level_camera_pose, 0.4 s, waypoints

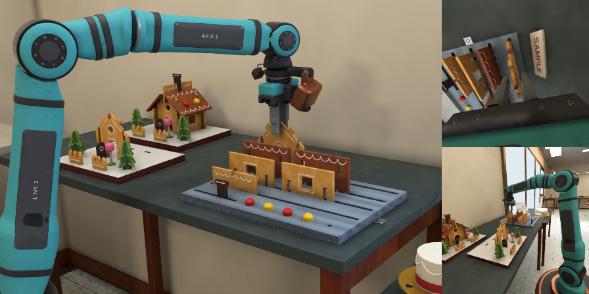R 134 351 1423, 0 100 1, 66 0 75, 26. Camera 474, -1 27 96, 100 4 0
R533588606500600501566500575026

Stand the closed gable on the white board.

R534589606500600501566500575026
